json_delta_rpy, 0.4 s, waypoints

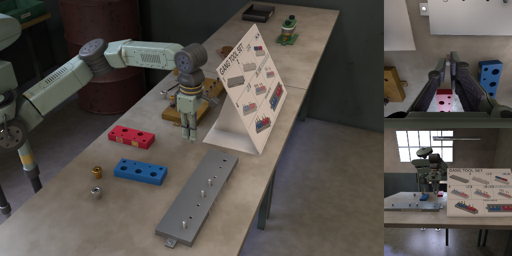R 719 257 99, -1 -1 -100, 1 -100 1, 8. Base. Camera 1121 -608 767, -35 75 -56, 91 41 -1

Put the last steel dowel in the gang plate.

{"arm": {"position": {"x": 91.3, "y": 5.9, "z": -19.0}, "rotation": {"roll": 0.6, "pitch": -0.6, "yaw": -0.4}, "grip": 0.00}, "base": {"forward": 0.0, "left": 0.2, "turn_left": 0.0}}
